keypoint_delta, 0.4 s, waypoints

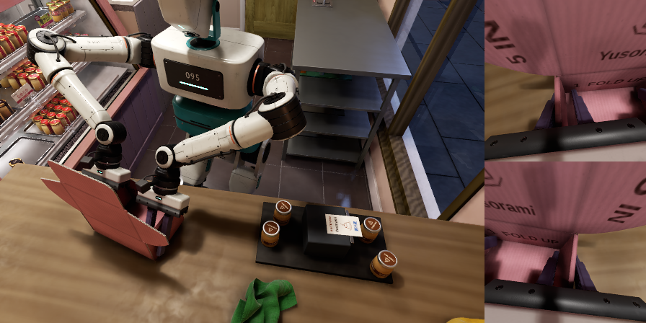R -405 735 459, -22 83 -51, -92 0 40, 33. L -231 732 367, -22 81 -55, -93 0 38, 32. Base. Camera 767, 1 73 69, 100 -1 0

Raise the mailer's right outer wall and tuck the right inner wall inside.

R501499503492494495500494491 L499500501500500499501500500 B500500500
